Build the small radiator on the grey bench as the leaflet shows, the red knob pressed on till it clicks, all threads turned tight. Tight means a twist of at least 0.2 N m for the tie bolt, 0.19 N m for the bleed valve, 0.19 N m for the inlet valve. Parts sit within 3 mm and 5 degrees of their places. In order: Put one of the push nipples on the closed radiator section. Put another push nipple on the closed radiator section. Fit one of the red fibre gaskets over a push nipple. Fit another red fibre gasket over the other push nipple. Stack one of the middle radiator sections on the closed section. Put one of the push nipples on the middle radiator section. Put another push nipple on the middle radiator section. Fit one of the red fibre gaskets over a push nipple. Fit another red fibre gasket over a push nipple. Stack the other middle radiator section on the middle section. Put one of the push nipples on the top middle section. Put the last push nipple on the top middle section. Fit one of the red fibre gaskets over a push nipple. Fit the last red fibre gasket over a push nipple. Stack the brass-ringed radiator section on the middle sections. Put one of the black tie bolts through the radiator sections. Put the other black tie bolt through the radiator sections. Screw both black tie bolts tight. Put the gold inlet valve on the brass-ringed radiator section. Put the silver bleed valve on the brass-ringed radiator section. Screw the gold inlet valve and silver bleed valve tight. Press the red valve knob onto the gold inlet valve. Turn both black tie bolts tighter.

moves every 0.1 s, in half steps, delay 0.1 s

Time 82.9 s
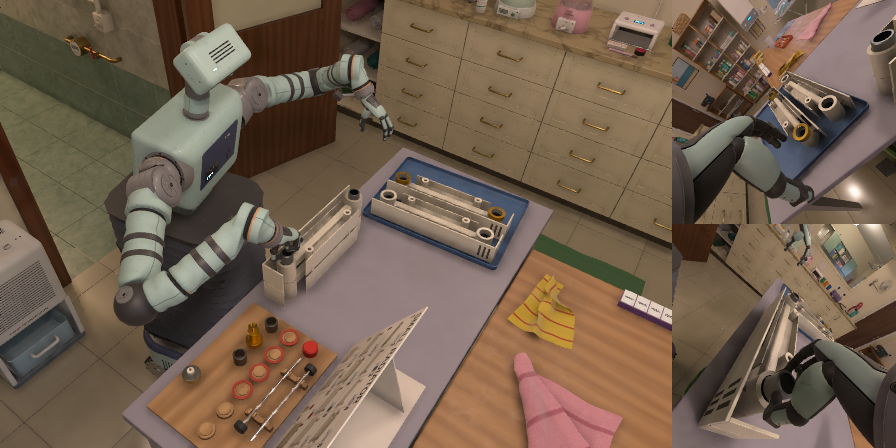C544 R479752476501600500577500564017t514518591i514558592m505538553e405735424 L537742597500600500414500551066t513500604i518421605m503422606e490739664

R500508500t499503499i501494498
R498502499t500501499i501498499
Rt500499500i500501500
Rt500498500
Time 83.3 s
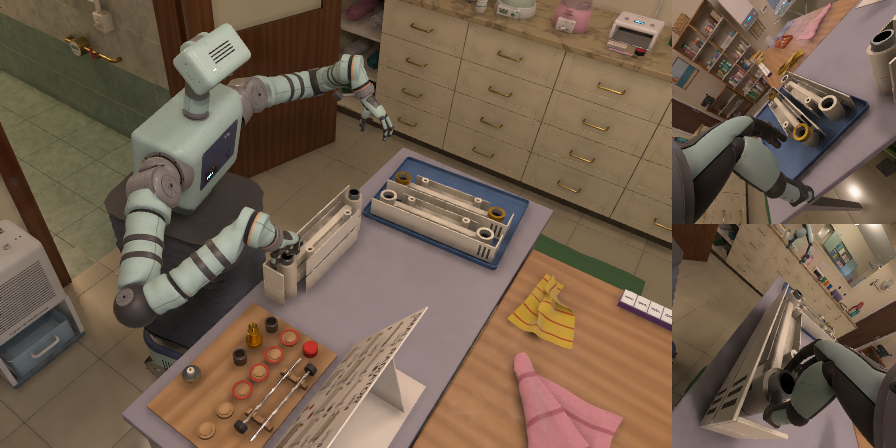C544 R479754476501600500577500564017t514518591i514558592m505538553e404737424 L537742597500600500414500551066t513500604i518421605m503422606e490739664

R497498501t500497500i500502500
Rt500497500i500503500
Rt499495500i499507500m500500501
Rt500498500m500499505
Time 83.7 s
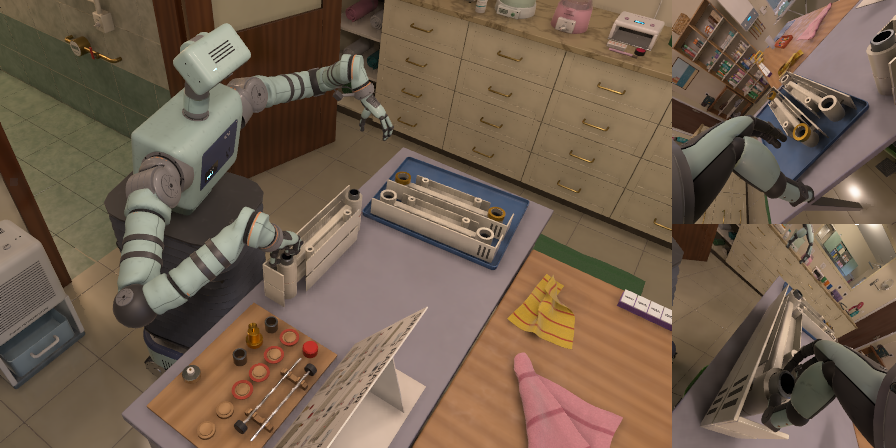C544 R479755476501600500577500564021t514515591i514561592m505538553e404737424 L537742597500600500414500551066t513500604i518421605m503422606e490739664

Ri499504499m500500505
Rt500501499m500500505
Rm500500505
hold
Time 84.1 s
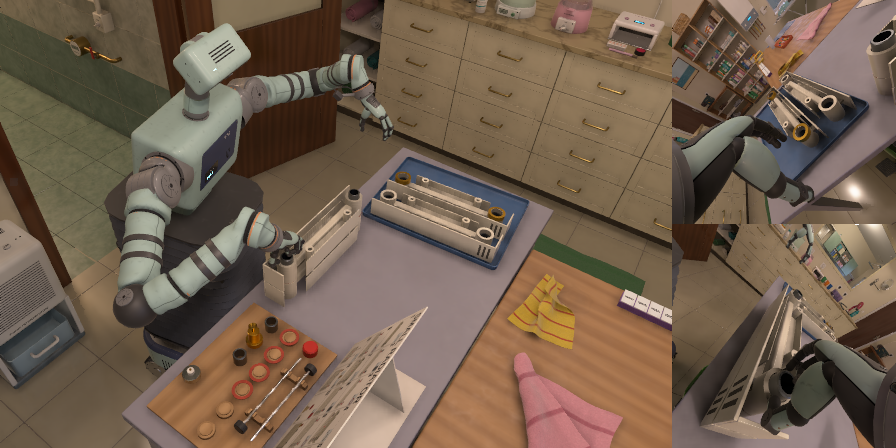C544 R479755476501600500577500564025t513513591i513566591m505537558e404737424 L537742597500600500414500551066t513500604i518421605m503422606e490739664

Rm500500503
Rm500500502
hold
R497494501
R497486501
